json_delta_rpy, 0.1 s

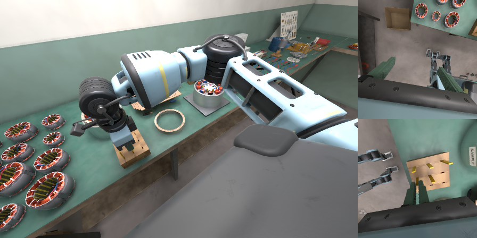R 462 -29 93, 0 0 -100, 100 -3 0, 8. L 279 432 434, 0 0 -100, 0 -100 0, 110. Base. Head -36 48. Camera 193 -46 463, 54 -39 -74, -59 -81 0

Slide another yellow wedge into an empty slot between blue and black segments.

{"right": {"position": {"x": -0.1, "y": 0.0, "z": 9.1}, "grip": 0.06}}
